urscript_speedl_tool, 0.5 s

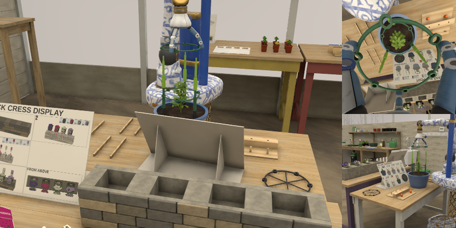R 44 316 1509, 2 100 -3, 55 -3 -84, 142, tips 0 -94 139, 81 46 140, -80 46 140. Base. Camera 769, 0 39 92, 100 0 0

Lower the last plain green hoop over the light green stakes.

speedl(in_tool([0.010, -0.003, 0.036, 0.00, 0.00, -0.02]), a=5)
rq_move(0)
set_thumb([0.000, 0.000, 0.000])
set_index([0.000, 0.000, 0.000])
set_middle([0.000, 0.000, 0.000])
set_base([0.000, 0.000, 0.000])
